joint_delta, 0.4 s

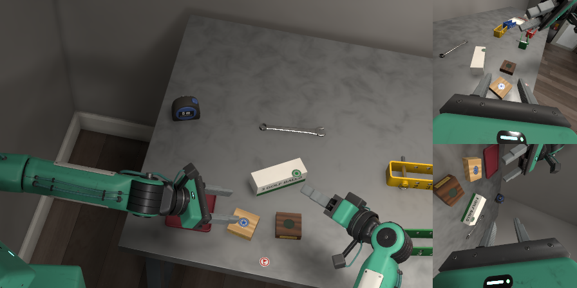R joints -24 53 49 96 124 -77 -4, 448 -593 187, 67 69 -28, -19 52 83, 40. L joints 74 -14 -95 82 38 -30 -138, 451 -420 114, 19 -87 -45, -98 -21 0, 59. Torso joints 583. Camera -338 -342 1525, 56 -3 -83, 2 -100 5

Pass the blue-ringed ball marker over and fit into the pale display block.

done
